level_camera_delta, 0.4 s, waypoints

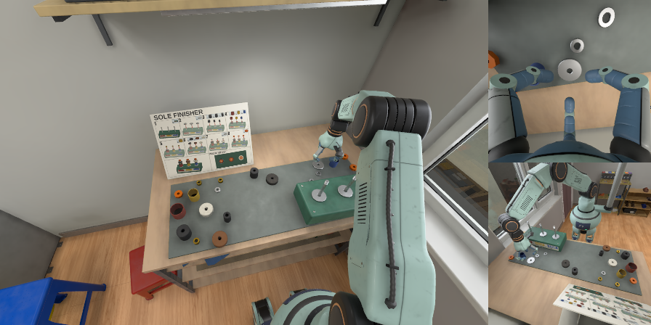R 368 656 589, 0 100 -1, -88 0 47, 53, tips 0 -35 136, 30 17 136, -30 17 136. Base. Camera 1534, 0 76 65, 100 0 0

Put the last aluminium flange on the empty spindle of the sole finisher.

R500561508501508500499t500500501i500500500m501500500
